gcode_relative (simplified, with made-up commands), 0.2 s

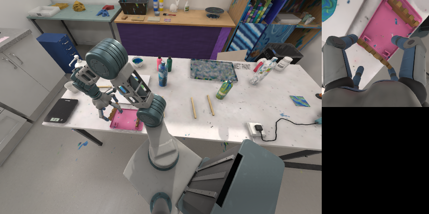R 511 -1 118, -9 -14 -99, -44 89 -9, 126, tips 0 -72 157, 68 0 158, 0 73 157, -68 0 158. Base. Head -50 56. Camera -14 109 776, 36 -43 -83, -77 -64 0

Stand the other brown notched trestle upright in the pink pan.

G91 G1 X-4.0 Y-0.6 Z-11.5 A2.3 B2.5 C5.2 S111.9
